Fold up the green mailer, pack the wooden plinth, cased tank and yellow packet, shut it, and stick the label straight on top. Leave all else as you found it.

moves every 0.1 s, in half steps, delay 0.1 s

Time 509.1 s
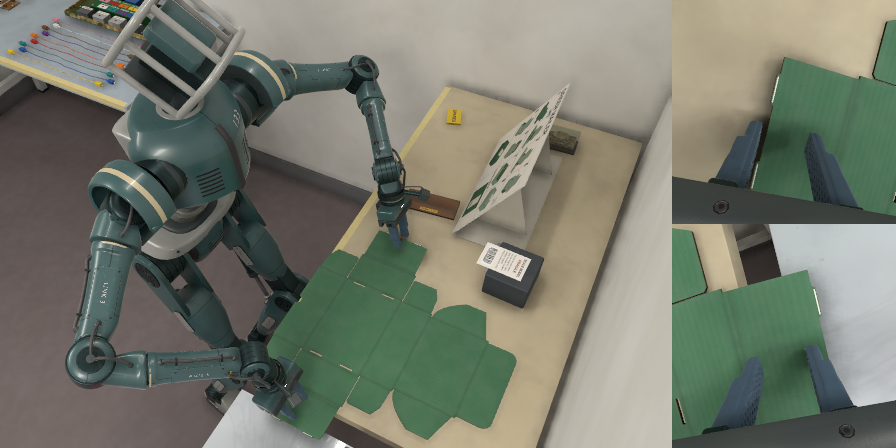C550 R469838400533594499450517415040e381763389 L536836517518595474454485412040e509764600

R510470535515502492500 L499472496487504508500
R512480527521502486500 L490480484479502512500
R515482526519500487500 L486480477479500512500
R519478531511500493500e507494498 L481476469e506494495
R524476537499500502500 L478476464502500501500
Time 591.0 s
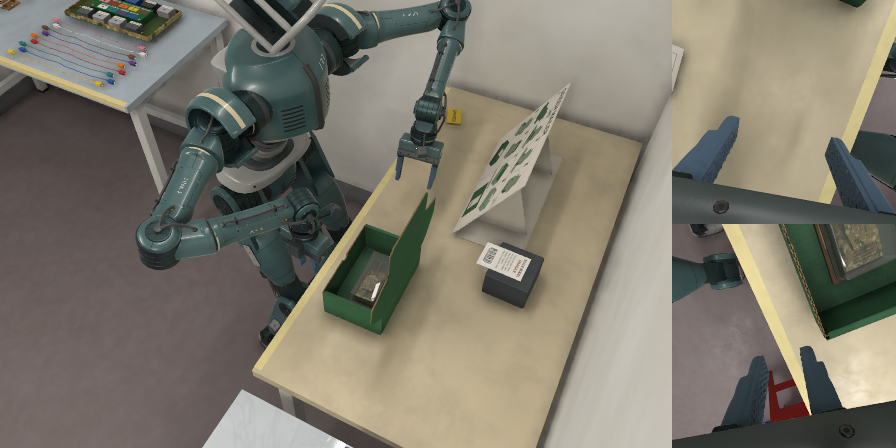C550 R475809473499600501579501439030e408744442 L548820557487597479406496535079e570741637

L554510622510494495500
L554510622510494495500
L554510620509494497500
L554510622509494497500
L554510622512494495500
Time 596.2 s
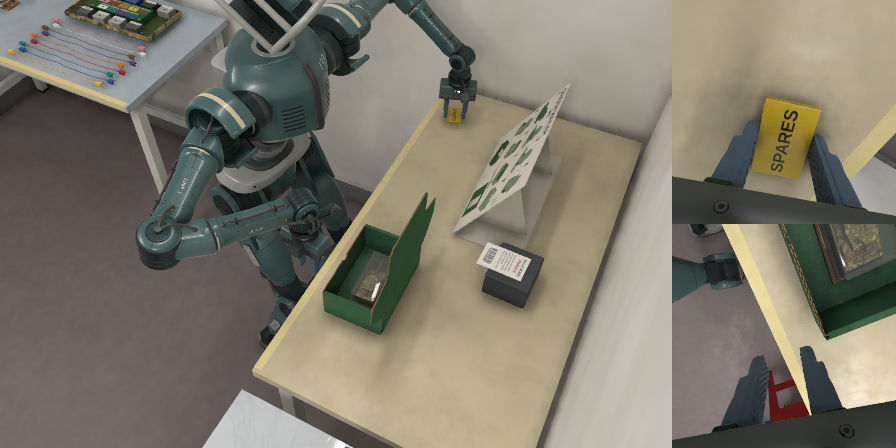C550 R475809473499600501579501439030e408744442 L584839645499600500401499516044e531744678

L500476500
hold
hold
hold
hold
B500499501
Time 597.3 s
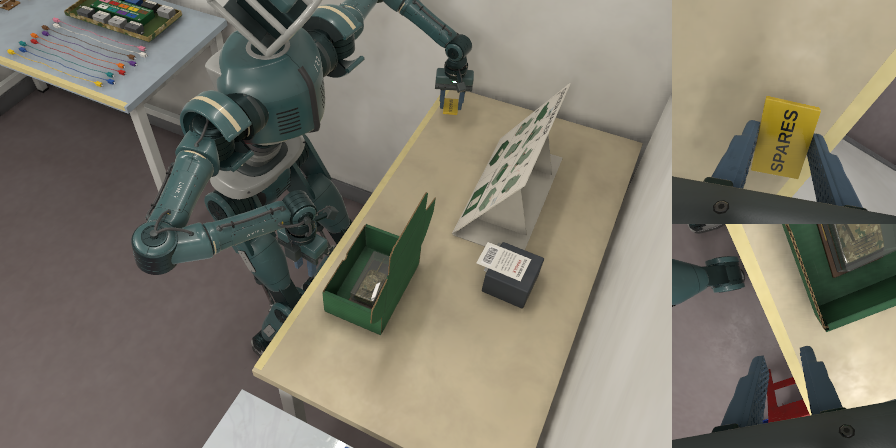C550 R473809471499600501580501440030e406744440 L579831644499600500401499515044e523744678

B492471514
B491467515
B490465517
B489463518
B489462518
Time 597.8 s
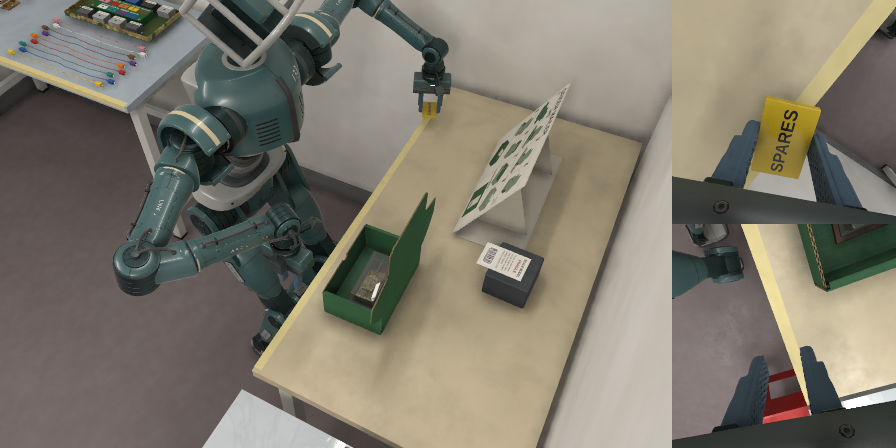C550 R464809462499600501583501444030e400744428 L561831640499600500400499509044e504744672

B489462518
B490462518
B490464517
B490467515
B491470514
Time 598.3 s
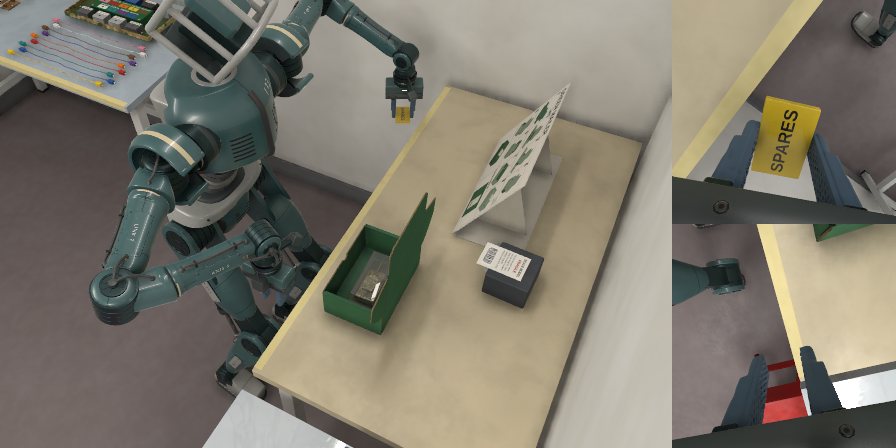C550 R455809450499600501586501450030e393744412 L540831635499600500400499503044e481744662

B492473513
B494477511
B495483508
B496488506
B498493503
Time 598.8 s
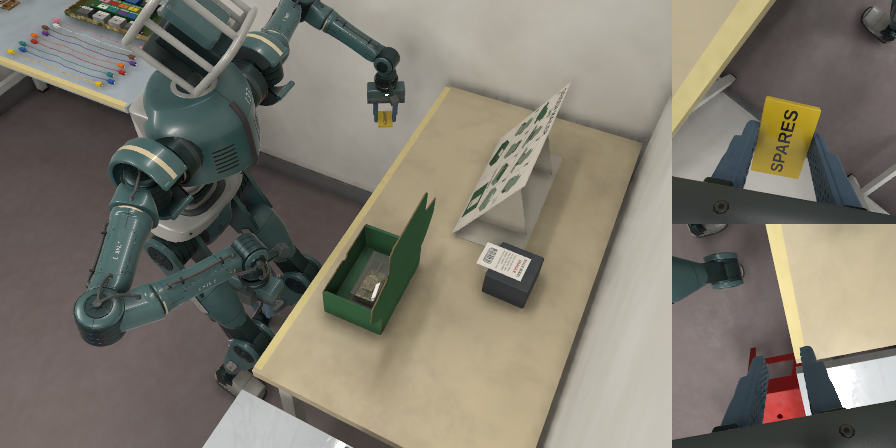C550 R450809443499600501588501453030e389744401 L527831631499600500400499499044e466744655

hold
hold
hold
hold
hold
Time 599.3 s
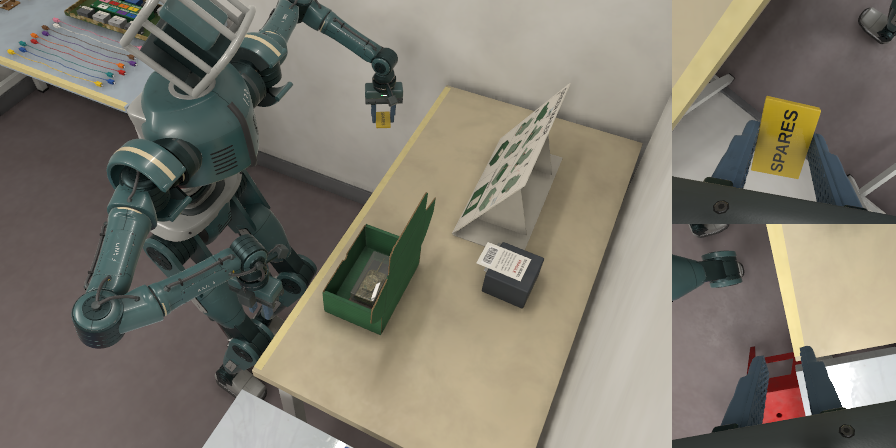C550 R449809442499600500589501454030e388744400 L526831630499600500400499498044e464744654

hold
hold
L494488448500504500500
L490476394500510500500
L488468366500514500500
L487470368500512500500
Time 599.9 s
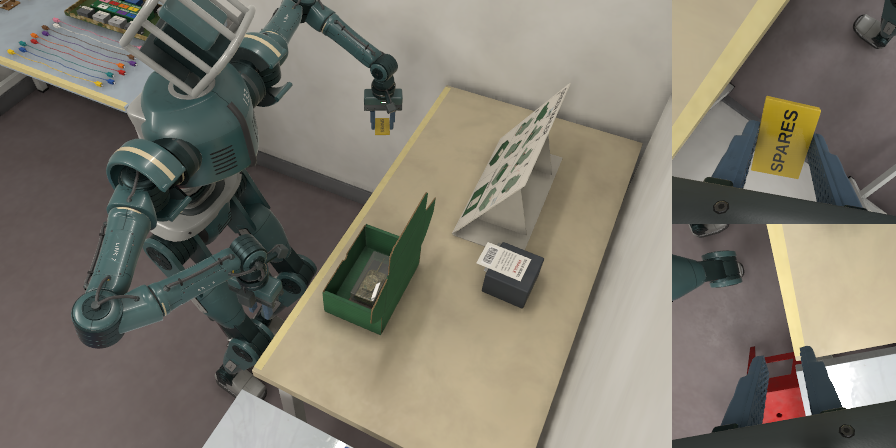C550 R449809442499600500589501454030e388744400 L525828616499600500400499503044e467743654

L485470369500512500500
L485470369500512500500
L487470368499512502500
L489472371499512502500
Re500502500 L487472370498512499500e599484425
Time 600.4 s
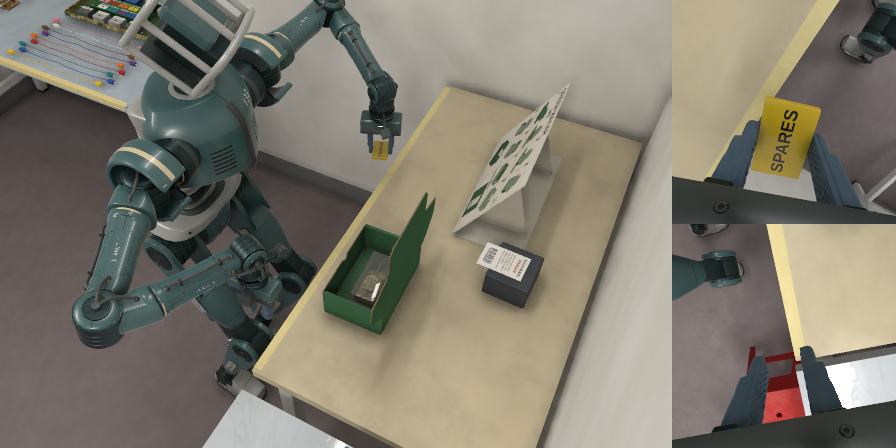C550 R449809442499600500589501454030e388744400 L523820582499600501401498514044e488742645

L485474367498514499500e598480409
L487478368500514500500e595480394
L487486368499512502500e584484386
L487490368497512501500e571486374
Re500496500 L486494365498512499500
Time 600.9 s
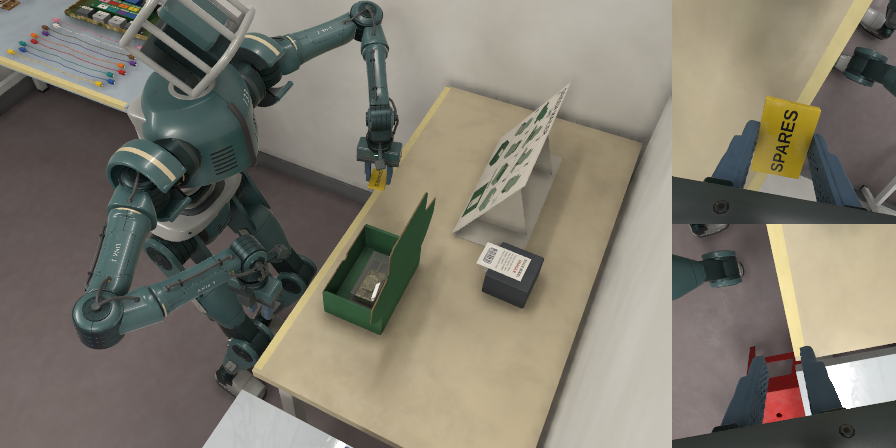C550 R449809442499600500589501454030e388744400 L521815547499600501403498525044e513738620

L486498365498512499500
L486500365498512499500
L485502367500514500500
L487500364500514500500
L486500365498512499500
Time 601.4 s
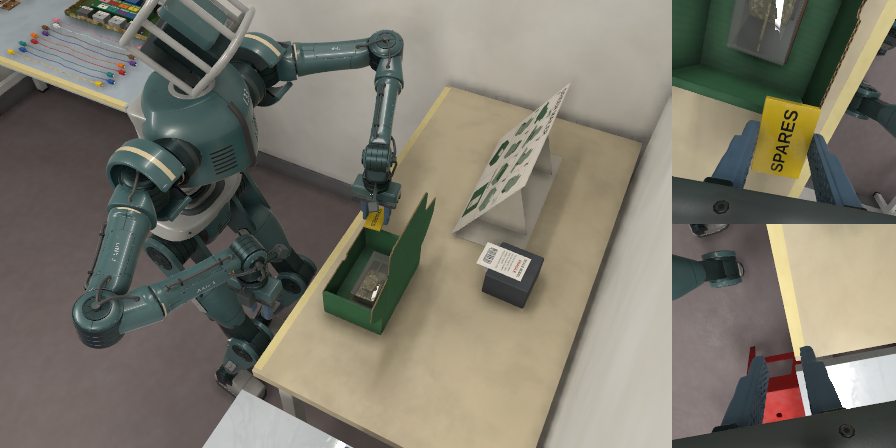C550 R449809442499600500589501454030e388744400 L519814511499600502407499536044e525737585

L487504370498512499500
L488530387498512499500e477524388
L490558411498510499500
L497570451
L501566484498502499515
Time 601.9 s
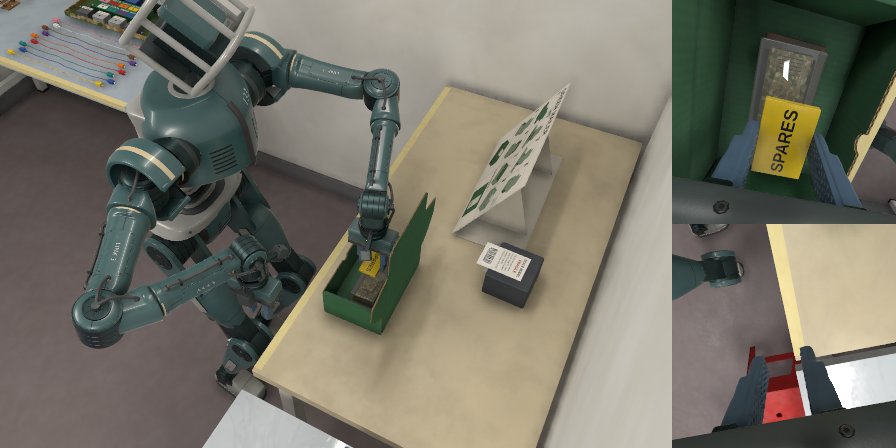C550 R449809442499600500589501454030e388743400 L516822482499600501411499545044e521743554

L504542501
hold
hold
hold
L502500501
hold
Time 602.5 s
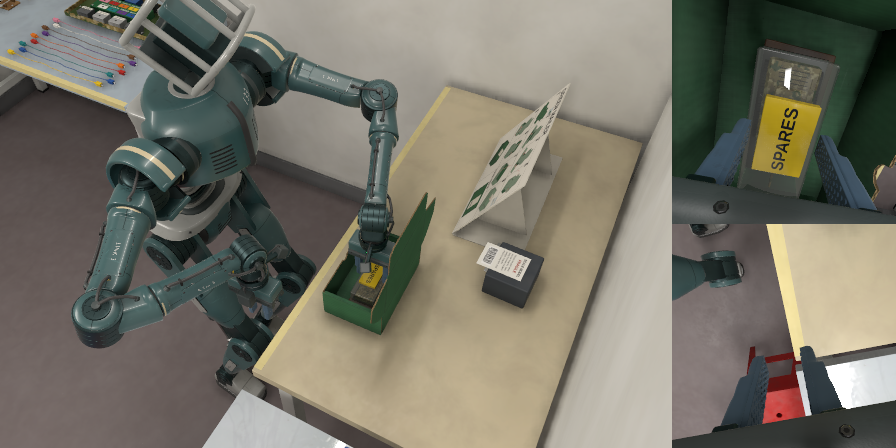C550 R449809442499600500589501454030e388743400 L516829482500600501411499545059e520749551

hold
hold
hold
L499500502
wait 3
R544480493507500498500 L503448505
R587460484513500493504 L507402517499500502495e516444530
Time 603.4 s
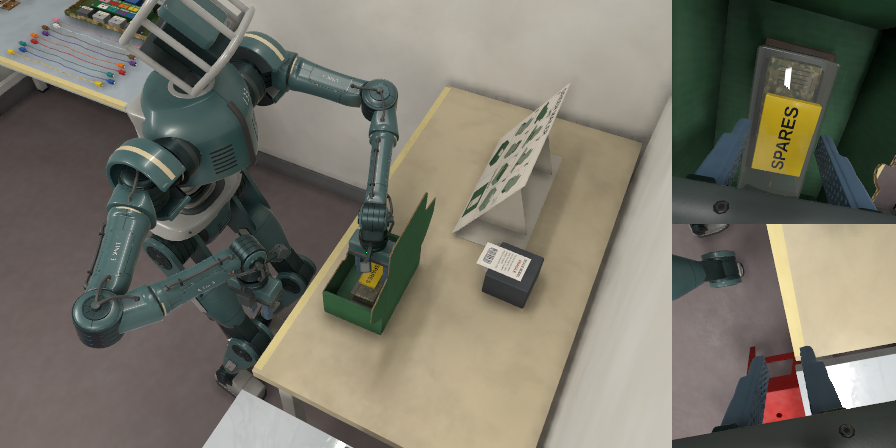C550 R449809442499600501589502454030e388743400 L516828482500600501411499545059e520749552

R611448481516500490500 L519402552494500505500e527442574
R609450480516500490505 L529436589489500507491
R609448482515500492500 L536456612487498508500
R609450482515500492500 L539464615487500508496e507482643
R607450479516500490500e572488510 L545462609487500508500
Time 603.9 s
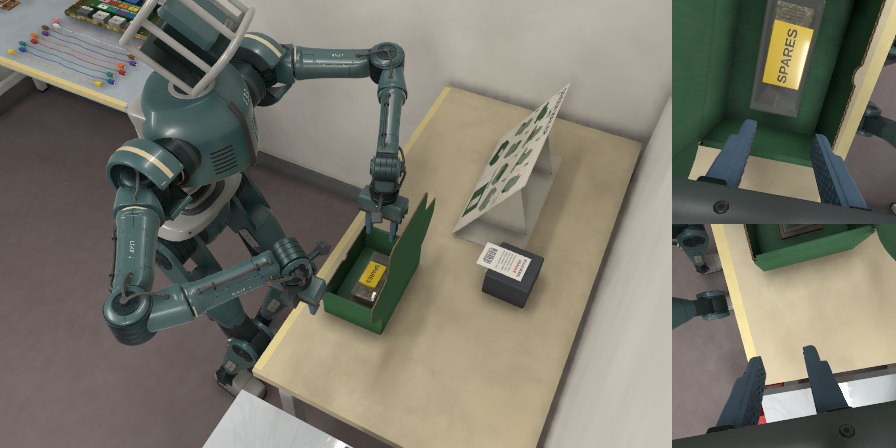C550 R478795438505599515589502454036e404742400 L522808501495600492410499544046e525739574

R607452479516500490504e571488514 L556454595486500510497
R607450479515500492500e576488520 L572438563484500510500e487494567
R604458483515500492500e576492524 L586426527484500510500e490490539
R586490487511502493500 L592418494484500510500
R562524497506502494500 L589424471485500508497
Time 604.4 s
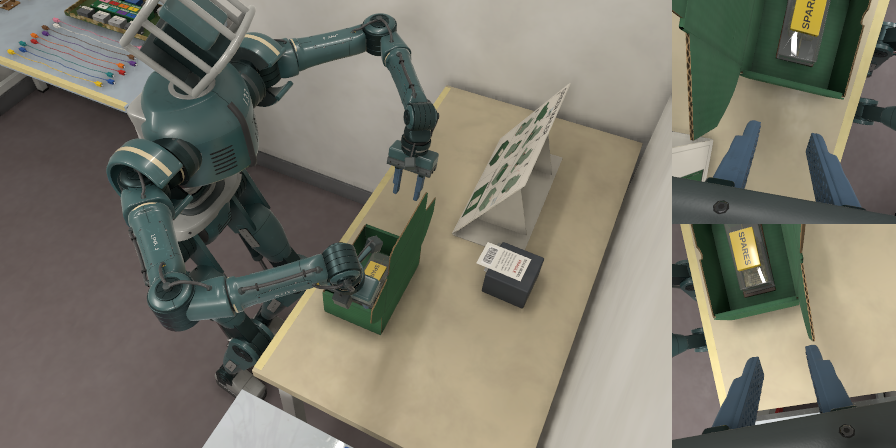C550 R507784433512595530589503454040e426739406 L542791518486596476411498545043e522734600

R534528500 L570462464489500507500
L548500467492500506500
R500502500500500500500 L525514481
L509508492
hold
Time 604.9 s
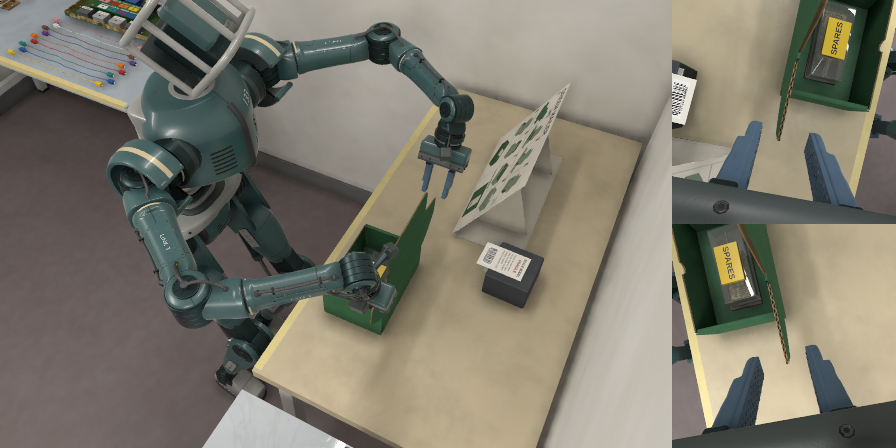C550 R512788433514594531589502454040e430741408 L553787512482594470411498545040e524736592

hold
R506522506502500501487 L497524491500498500486
R510544514502500501473 L495544484501498503472
R508544513501500503500 L494546486
R505528506499500502472 L497528491500500500470
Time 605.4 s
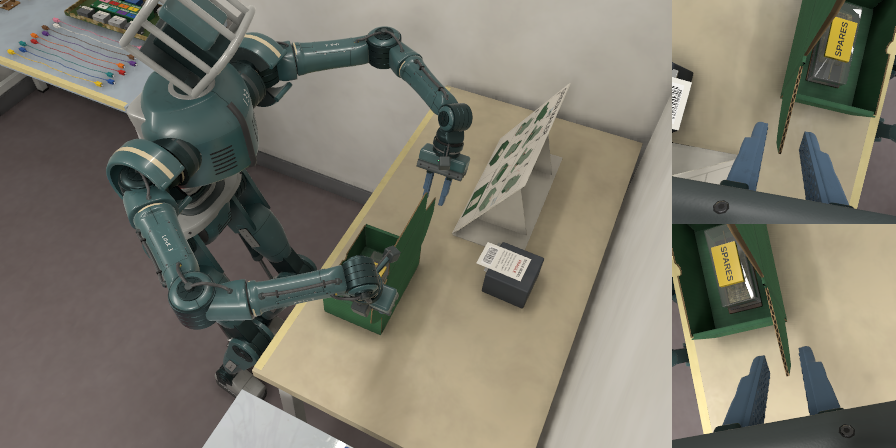C550 R513793435513594532589503454024e431743408 L553793510482594470410497544026e524738590

R503512505500500500500e506504502 L497512497e501498498
R501504503e502498501
R500500500
R497500501500504500500 L498500499500498500500
R492500506500518500500 L491500503500482500500
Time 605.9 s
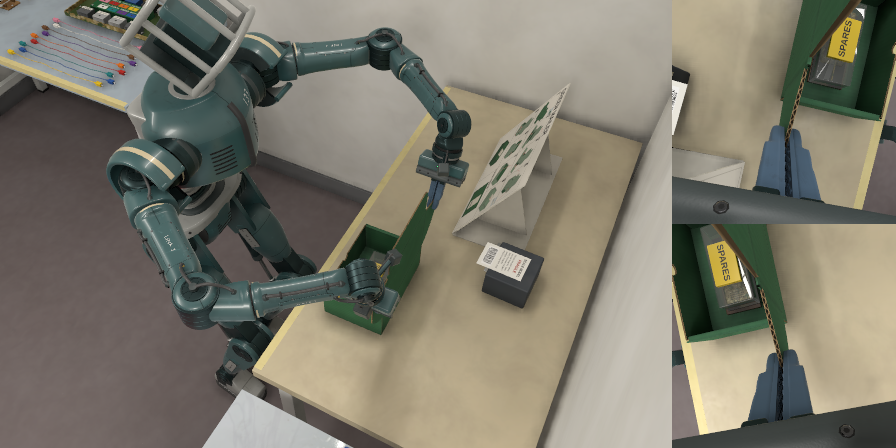C550 R513796436513594532589504454002e432744409 L552795509482594470410497544002e525738589

R486500510498534499500 L483498507500466500500
R481500515498546499500 L477498507501454498500
R479500519498554499500 L473498506501446498500
R481500521500560500500 L472500504501440498500
R484500524500562500500e480486491 L470500501500438500500
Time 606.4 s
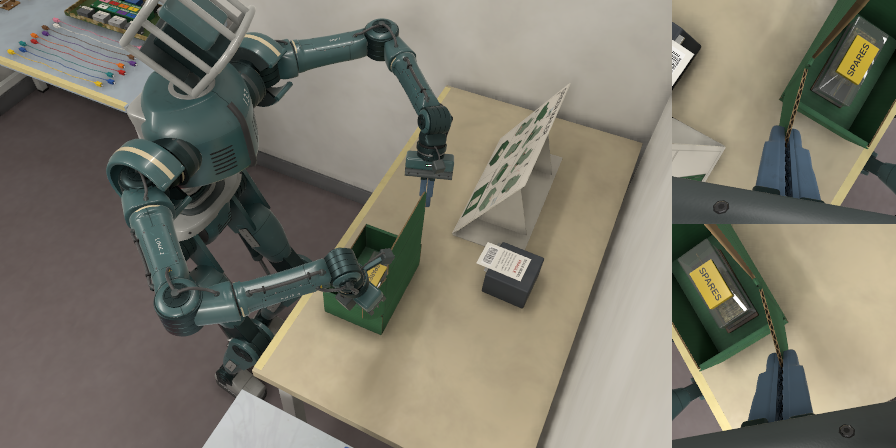C550 R509796439524594523566502425002e424744405 L547795511496594467400499509002e523736597

R485500527500562500500 L470500497500438500500
R487500527500562500500 L470500495500438500500
R488502530499564497500 L469500492499438497500e501482492
R490502531499564496500 L468502490499438497500e503478478
R492504533500562494500 L468502488495438496500e505486472
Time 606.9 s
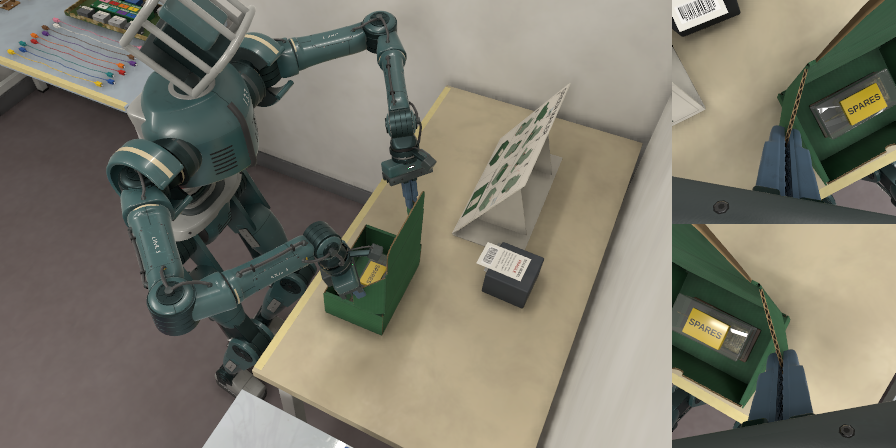C550 R505796446534594505515499401002e422741404 L540796509516594470411501454002e522733599

R495504534498562493500 L469504486494438494500e507496464
R495506534497560489500 L469506486492438493500e508498456
R496508532499558485500 L469508484490442491500e507498450
R493512529498550480500 L470510488487448489500
R491514529497544478500 L471514493482456484500
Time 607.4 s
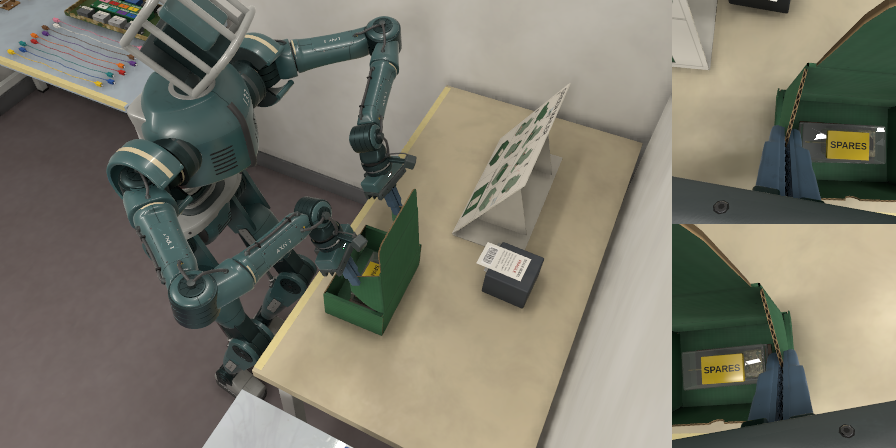C550 R503798455541589480458499409002e432743409 L531797505541589479452502412002e524731587

R482522524491528470500 L472522502480472477500
R475528519486514466500e508528507 L472528510479488468500
R472532514482502465500e503530505 L472532514481498467500
R478532510481498467500 L477532514483502467500
R481530507482496469500 L484532512485502468500
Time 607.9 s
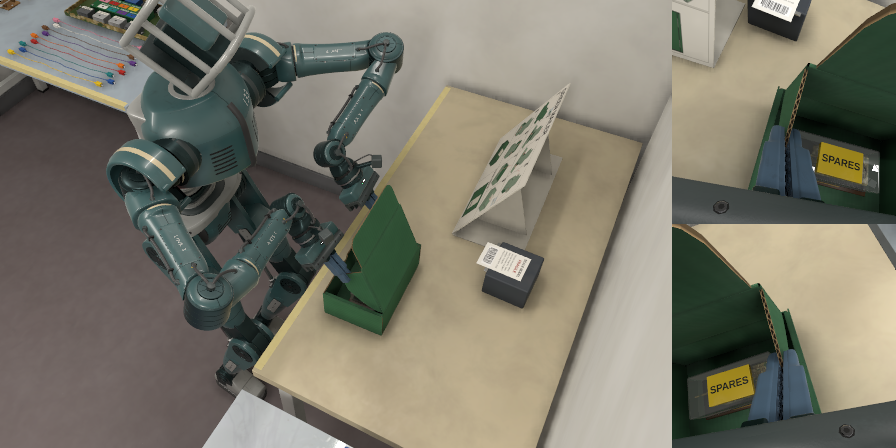C550 R498804460560572465448503415002e435749411 L525803507564572473462499407002e525737582

R484526505483496474500 L486528510486502472500e498542479
R491516503490498484500 L492518506493502483500e499522483
L497508503
L500502500500500500500
hold
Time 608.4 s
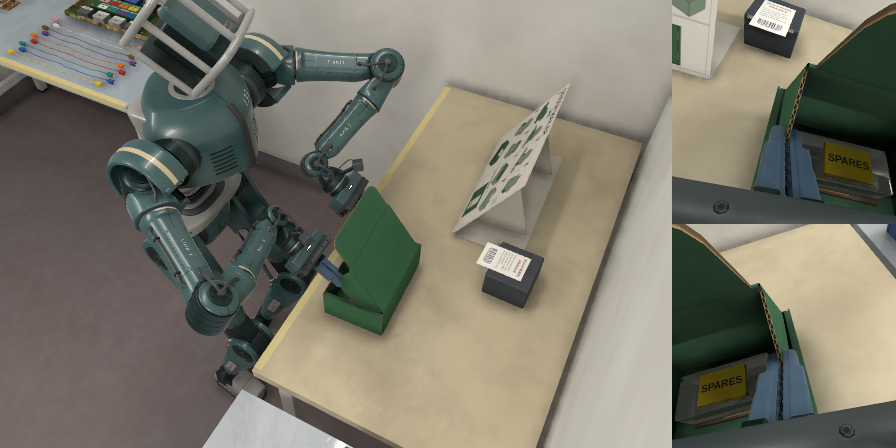C550 R495808461572558461450503413002e435756413 L522808509575558467460500408002e525745578

hold
R500500500
L500500500500500500511
L497500501
L492494504502500507520
L481486509509500519500
L480478523516504528506
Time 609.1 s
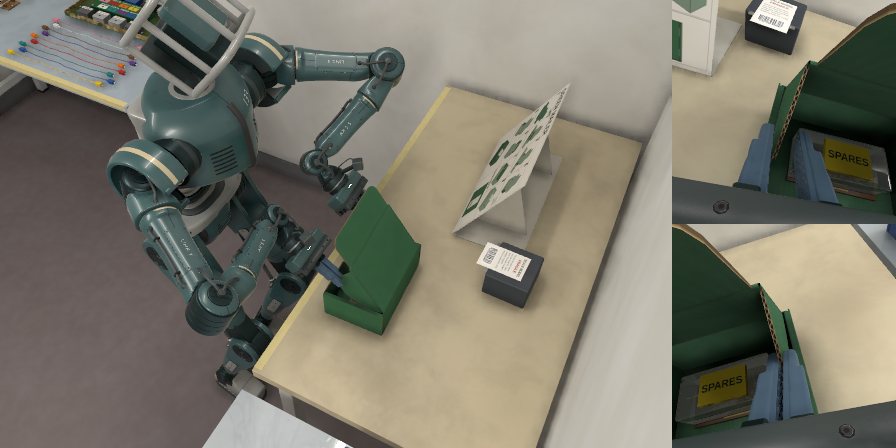C550 R496808461571558461450503413002e435756413 L521807509573561468460499408022e525745579

L488474544526512531500
L512480569526522525503e483444612
L542494587522534509500e465456650
L563504598521544498503e441480672
L565504594521550494500e422508668
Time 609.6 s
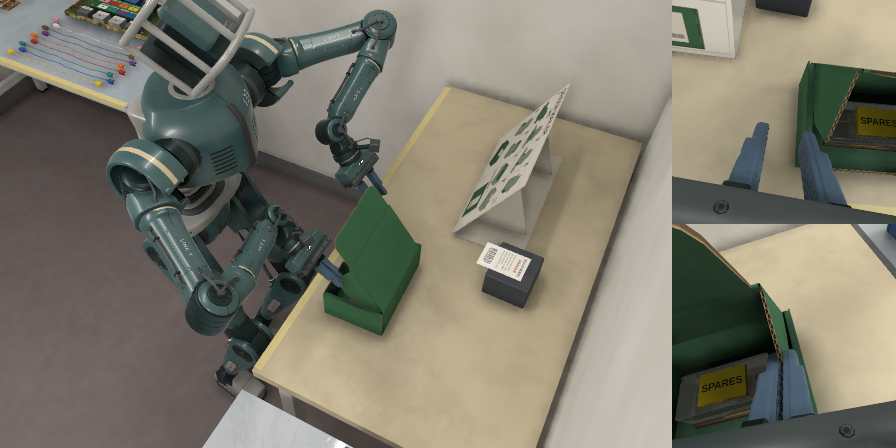C550 R496808461571558461450503413002e435756413 L525804528552580470440509421031e518733611

L543492564519554491504
L505478518519556487500
R500500500 L467464471519552485500
L437456434517546486500
L425452411512540487505
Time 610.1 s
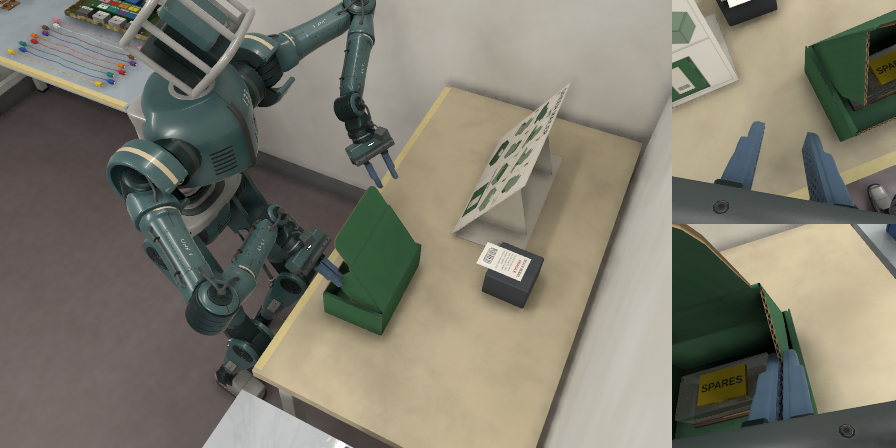C550 R495808461571558461450503413002e435756413 L526798532543581461414524455035e509732625

L421452406511538487500
L424450402509540486500
L429448400507542483500
L436444396505544483500e510442383
L441442393504548482500e496442394
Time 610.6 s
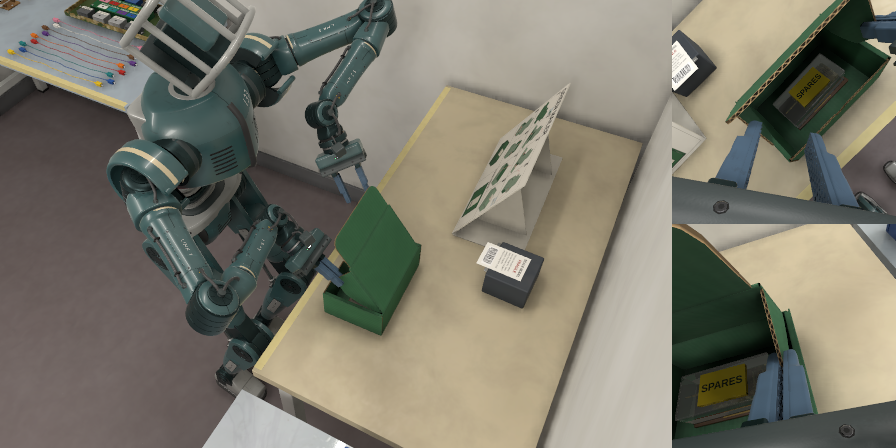C550 R495808461571558461450503413002e435756413 L507785505538580453408539491040e520720596

L446440391502550480503e486448405
L448440391500550479500e481456414
L462456396502546482500e482470425
L482486410501538484500e490494438
L498508439499524489500e498510460
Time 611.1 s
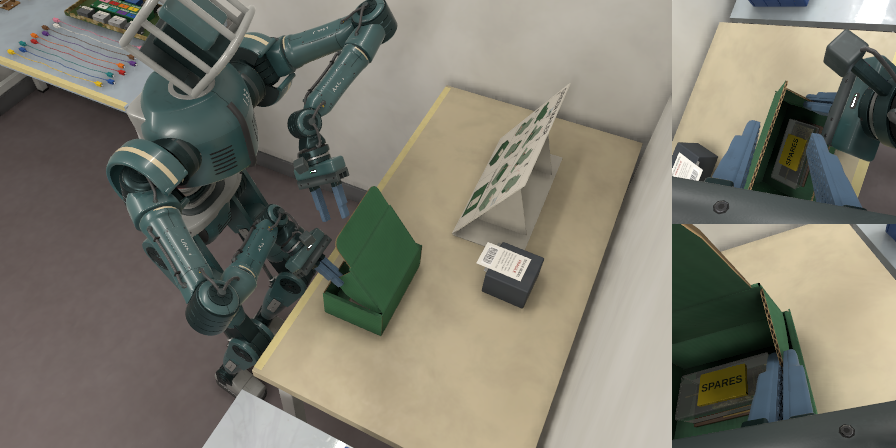C550 R495808461571558461450503413002e435756413 L495771477529576441421554530043e517707571

L504510474499510496500
hold
hold
L502500501
L509512497499502502486
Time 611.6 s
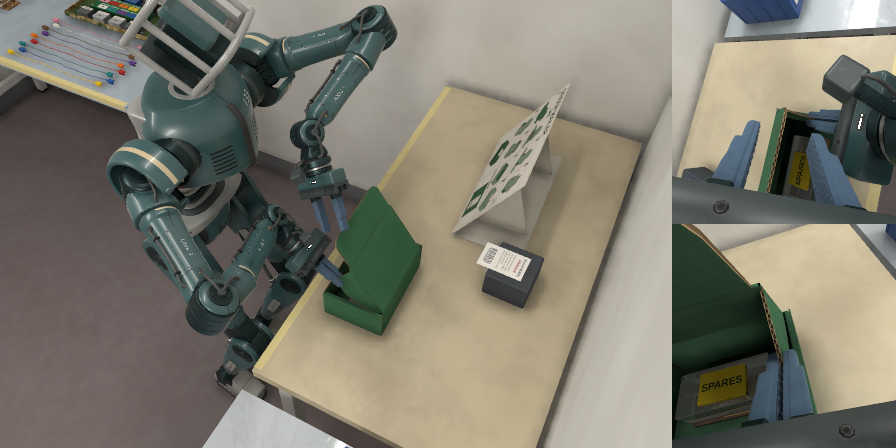C550 R495808461571558461450503413002e435756413 L496772471527575439426556536043e517708566

L523534488499504502500
L530544486501504503474
L523536488
L513522493500500500478
hold
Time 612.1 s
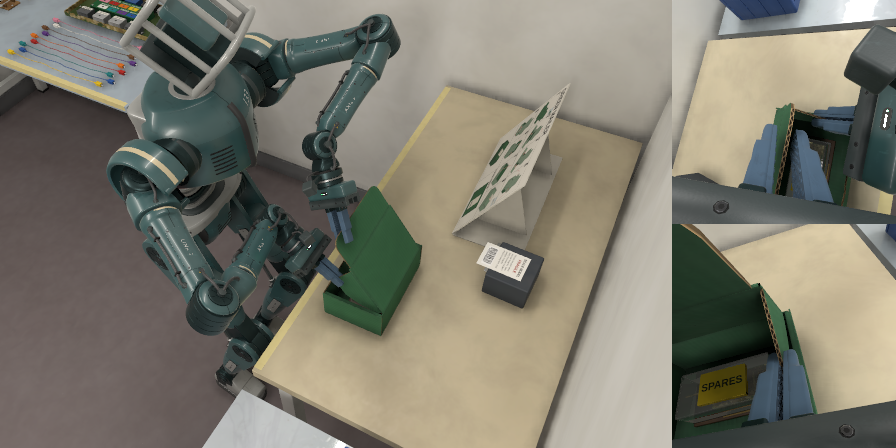C550 R495808461571558461450503413002e435756413 L501780469524575439426555538010e519714565

hold
hold
R500500500500500500511
R497498501
R492494504505500506519
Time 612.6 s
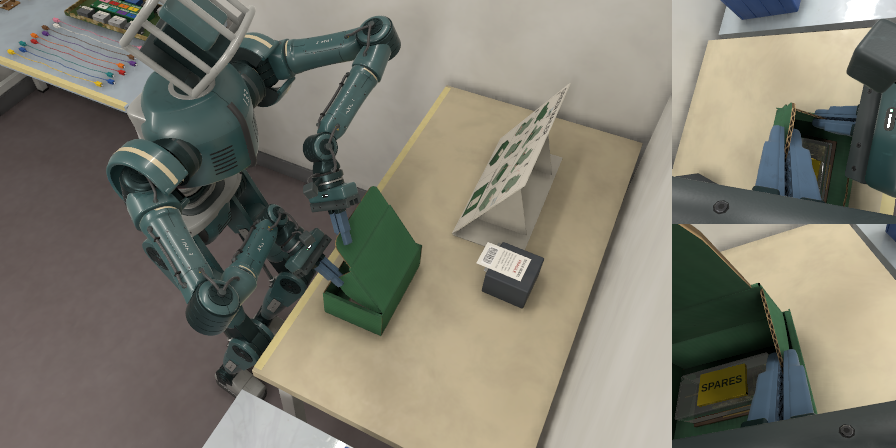C550 R495808461571558460450502413007e435756413 L501781469525575439426555538002e520715565

R482486511510500516500
R471480505516498528508
R460480494525494535500
R456492467530488531514 L500502500499500497500
R460510433531482516500e346466443 L500502500497500495500
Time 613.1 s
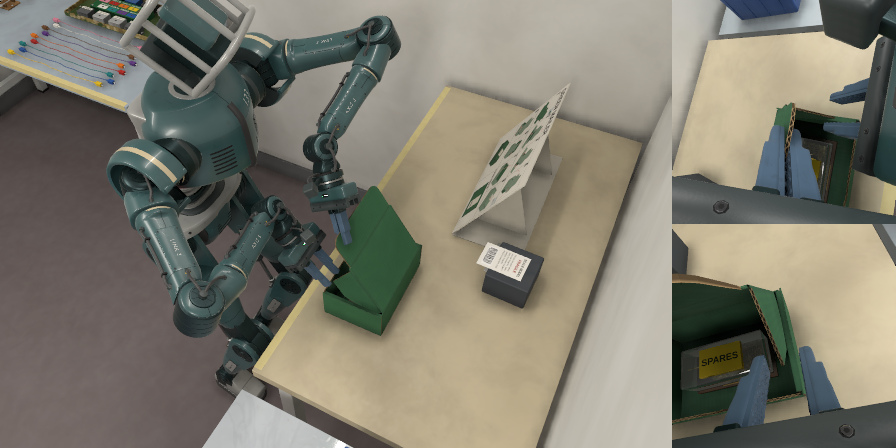C550 R488804461558576472452505412033e430751409 L501781469525575438426556538002e520715565

R466526408530478505518e317474457 L497504501496500492500
R466532397529476501500e316476479 L497504501495500490500
R469530400531476501518 L495506503493500487500
R479524414529476501500 L495506503492500487500
R491520430527478500518 L495506503492500485500e500506487
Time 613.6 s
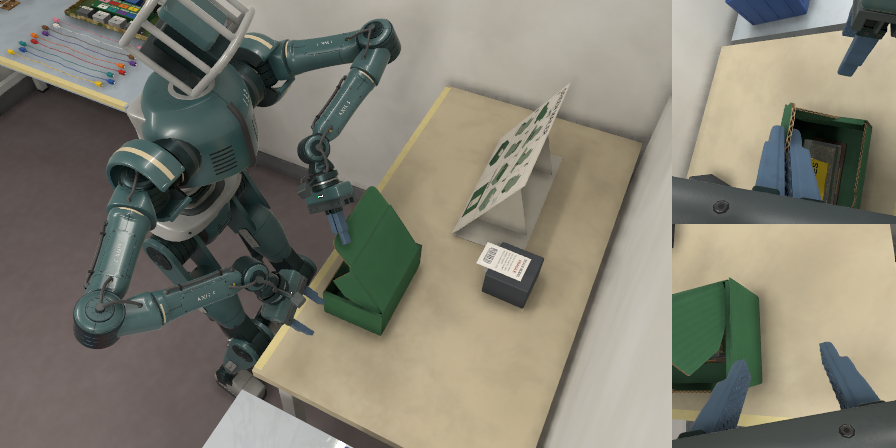C550 R479812435555583509471529409069e384744400 L500781470533568435432565535002e520717563

R516514455529476501500 L497506501492500485500
R541510475532474504500e539516496 L497506501492500485500
R570502505534472506507e578532493 L497506501490500484500
R593496538536470507500e610536497 L497508501489500482500
R609488560536470507507e636534507 L496508501490500480500
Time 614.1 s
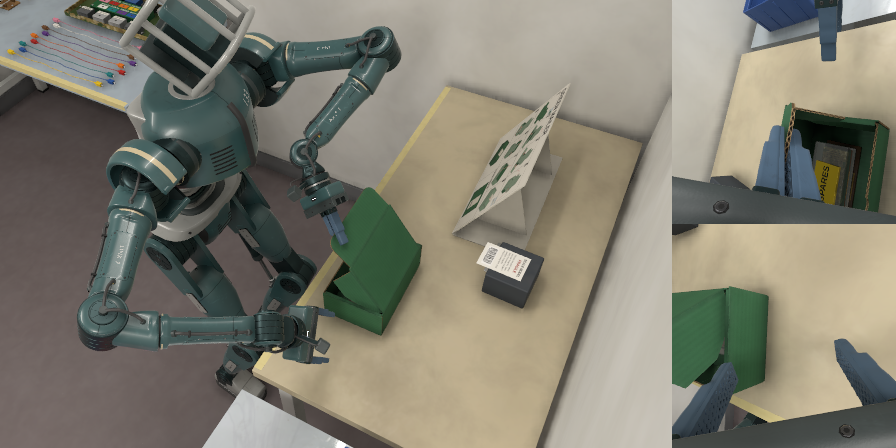C550 R489814430548578541487552415089e389746400 L499783470541560431441575530002e520719561

R614488563534472506500e642536522 L496506501489500482500
R610488558531474508507 L497506501491500482500
R603488553529476507500 L497506501490502484500
R586490546525480506500 L497504501493500487500
R550494526516490503500 L500502500495500494500
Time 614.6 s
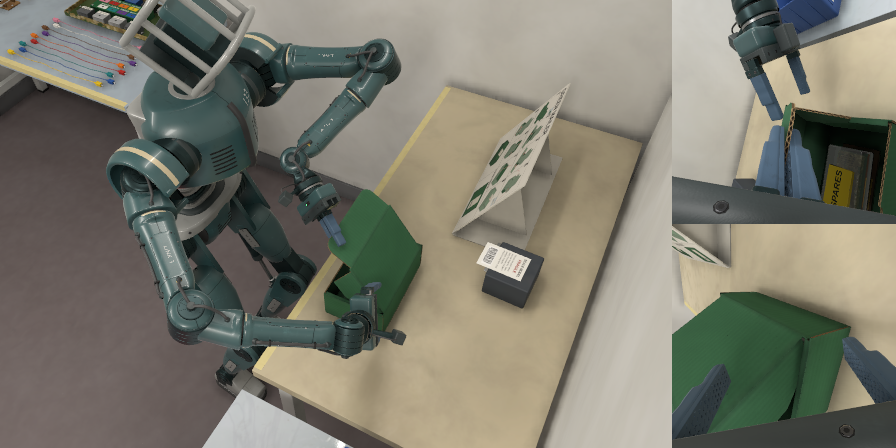C550 R517810446528564572502574433103e426756408 L498785471549547427454585524002e520724556

L500500500
hold
hold
R501502498
hold
R501502498
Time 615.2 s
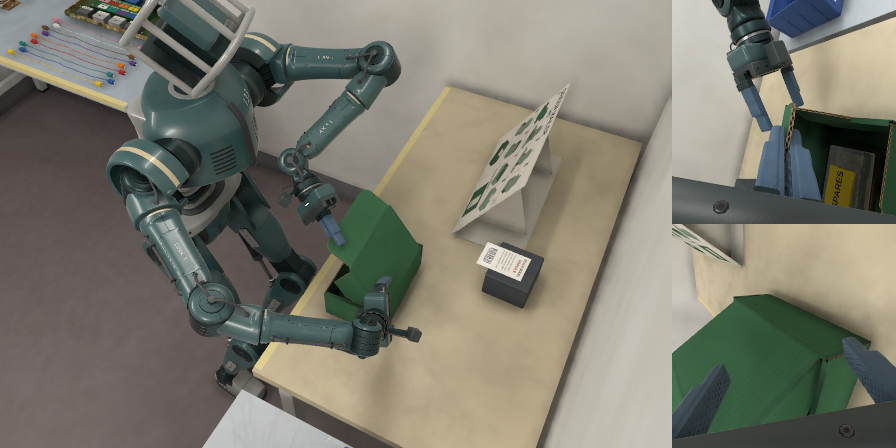C550 R521810448526561575503577437103e434759413 L498785471550546427455586524002e520724555

hold
hold
R509514519499496497500
R517530539497494497495
R520538548
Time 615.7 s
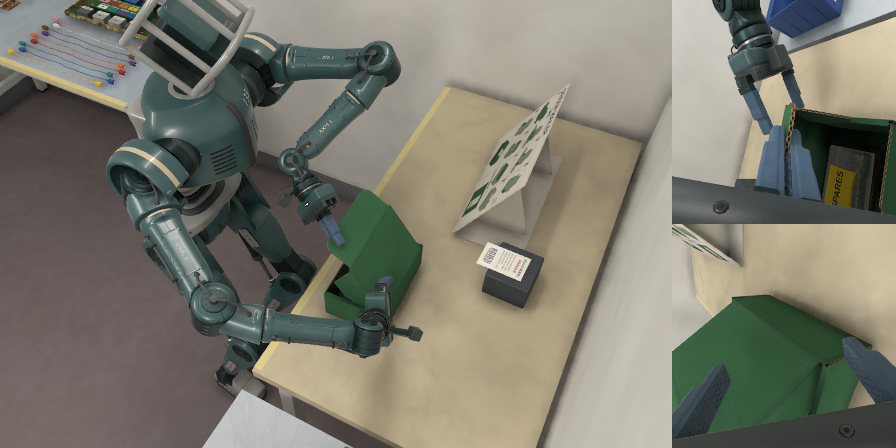C550 R522812450525561575505577436103e435759414 L498785471550546427455586524002e520724555

R516532543501498498485e522510517
R504520528e506506506
R493506515500500500493 L500500500497500495500
R490502505 L498504499492500485500
R495500503 L496510501485500474500e489524461
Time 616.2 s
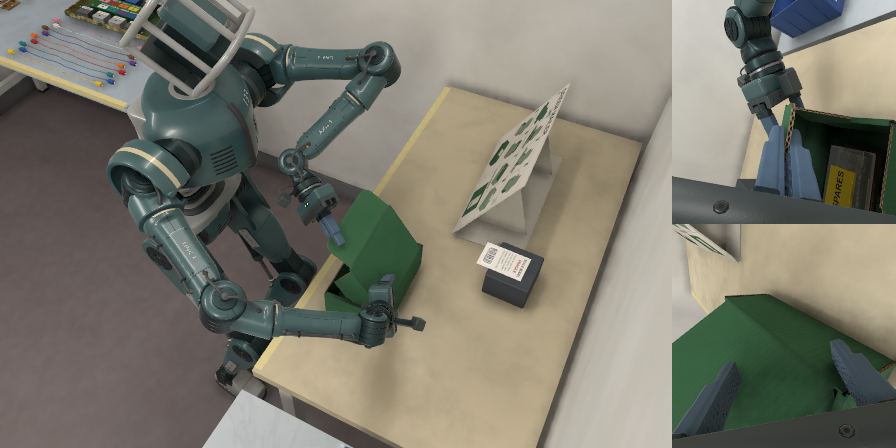C550 R524818458525561575506577436082e438762417 L498785471551545427457587523002e520725555

L495514503483500467500
L496514501481500467500
L497514501481500467500
L497512501481500467500e487552467
Re500500500 L497512501481500467500e492562479
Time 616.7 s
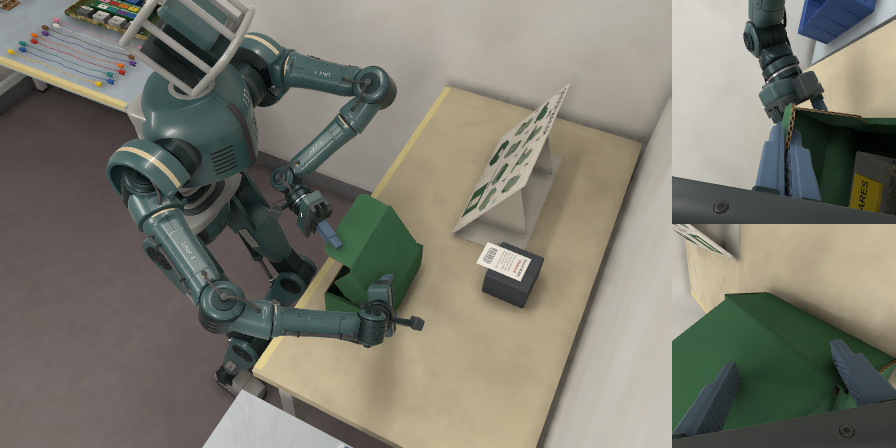C550 R524818458525561575506576436082e438762416 L497789471560515422487599509002e516736543

L500514500483500467500e492568487
L500516500483500467500e492564491
L500516500483500467500e489566494
L500516500483500467500e490562499
L503516499483500467500e492560506
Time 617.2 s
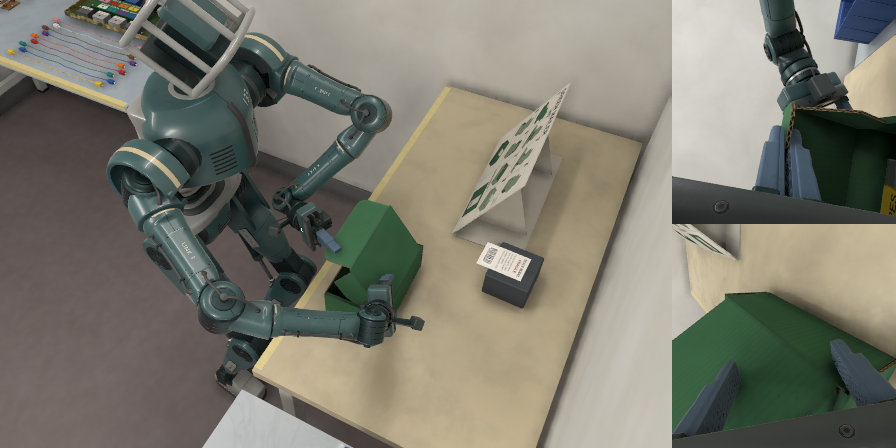C550 R524818458525561575506576436082e438762416 L497793471560488421514599496002e515749541

L503516499483500467500e490556505
L503516499483500467500e489552507
L503514497483500467500e487550507
L505512497484500470511e489544509
L503510499490500480500e492528506
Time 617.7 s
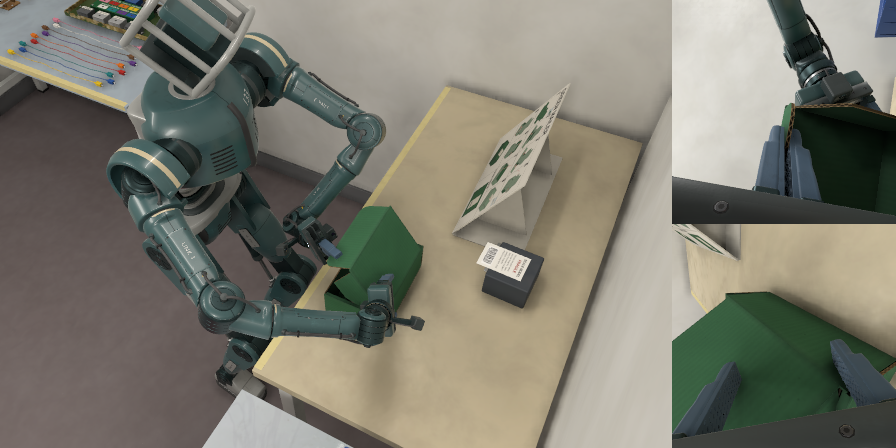C550 R524818458525561575506576436082e438762416 L497797471551460424543589482002e512764542

hold
L500502500
L502502501501500503506
R498500499499500497500 L505508497503498509500e505510516
R498500499499498497500 L510514495508498515507e509518530
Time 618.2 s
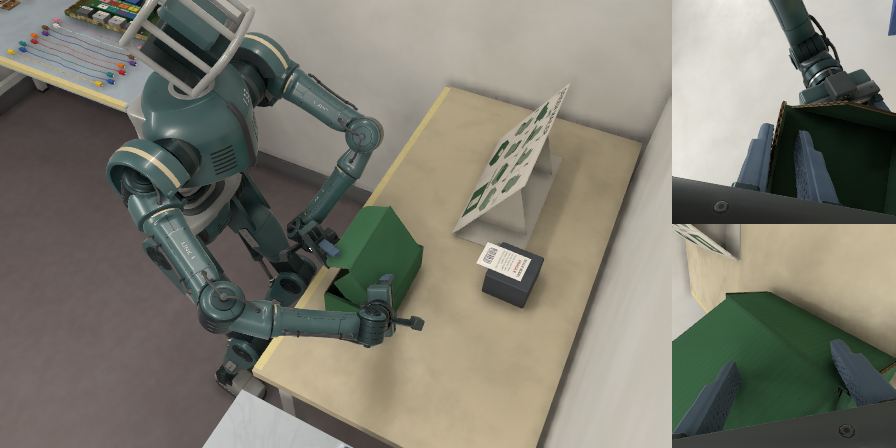C550 R523818458525561575507576436082e438762417 L498798471549455425547586480020e511767543

R498502499499496497500 L514518494509498519500e509522537
R498502499499496496500 L514518494509500519512e509522538
L512524495513500525500e506528546
R497502501499498497497 L509530497518500531507e506530552
R497502501497496497500 L507530498518500535500e506518542
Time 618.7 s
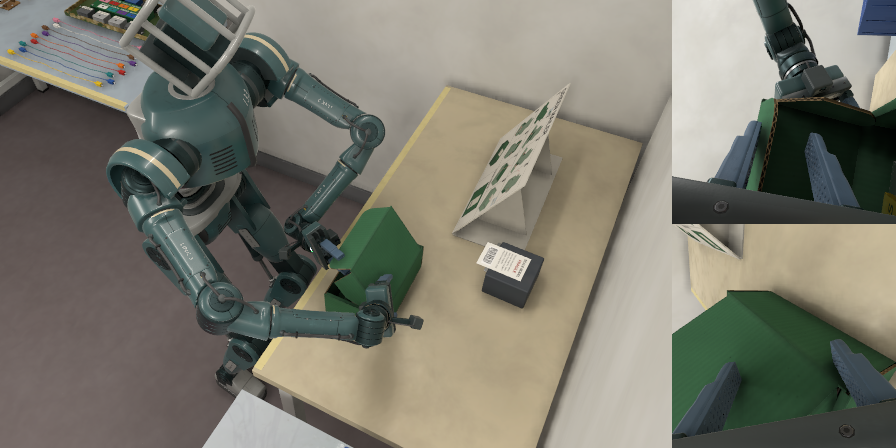C550 R523817458526561575510576435082e437763416 L500803470557473422530595488046e513773552

R496504501497494495500 L504526501518498535500e507504525
R496504501497494495500 L499522502520498536500
R495506503498494493500 L499520504520500536500
R495504503496492492500 L497516503520500536500
R495506503495492494497 L496516505518498535497
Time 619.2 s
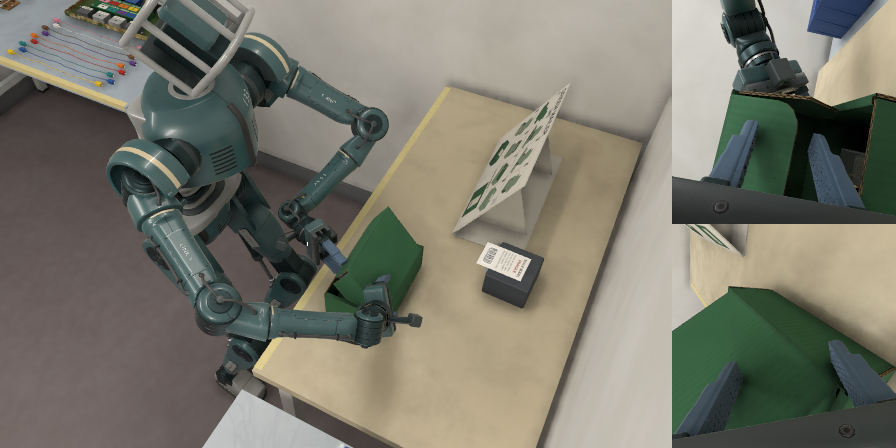C550 R523818458526560575517574435079e436763416 L499808470561504421499600504046e515775560

R495506503495492494500 L494516505518498535500e510484509
R495506503496492492497 L494516506520500536495
R494506500497492491500 L494512505520500536500
R493506502497490491500 L494512505519498533491
R494506500495490490500 L494512505519498533500
